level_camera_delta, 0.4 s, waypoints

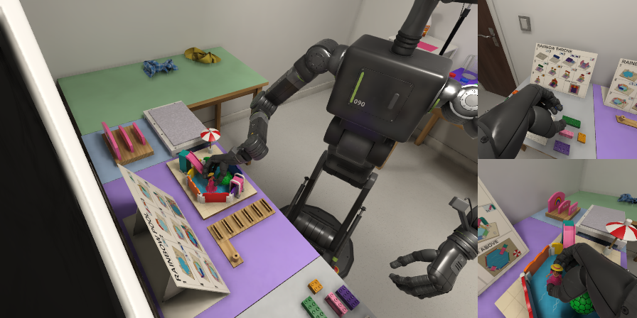R -45 814 713, -35 84 -42, -75 2 67, 39, tips 15 20 124, 21 73 125, 4 74 126, -12 74 122, -28 76 109. L 420 620 285, -60 76 23, 36 0 93, 18, tips 15 -30 125, 21 -63 125, 4 -63 126, -12 -63 122, -27 -65 109. Base. Camera 884, 5 70 71, 100 -8 0

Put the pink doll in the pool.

R495457507500496500501t500499500i500500500m500500500r500500501l500500500 L500500500500500500499t500500500i500500500r500500500l500500500 B500500500
